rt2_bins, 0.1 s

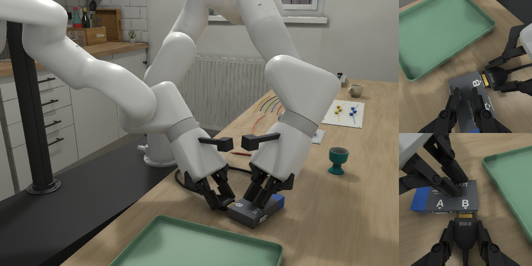R 401 89 30, 66 -12 -74, -18 -98 0, 38. L 490 98 55, -27 -49 -83, -88 48 0, 23. Camera 731 -521 427, -50 80 -34, 85 53 0

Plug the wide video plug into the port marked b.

0 129 128 129 128 128 128 175 128 128 128 128 128 128 192
